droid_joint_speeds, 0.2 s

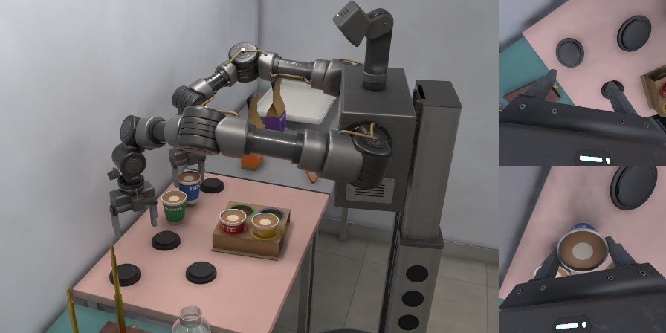R joints 96 15 -117 74 -67 13 20, 607 -178 100, 0 1 -100, -77 -64 0, 81. L joints 103 9 -128 59 -65 29 -88, 661 200 157, 0 0 -100, -76 -65 0, 94. Torso joints 734. Base. Camera 162 1472 1058, 13 -87 -47, -99 -15 1

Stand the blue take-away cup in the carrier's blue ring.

[0.26, 0.18, 0.17, 0.84, -0.14, -0.11, 0.59, 0.28, 0.00, -0.01, -0.01, -0.02, 0.00, 0.02, -0.01, 0.15, -0.002, 0.000, 0.000, 0.00]
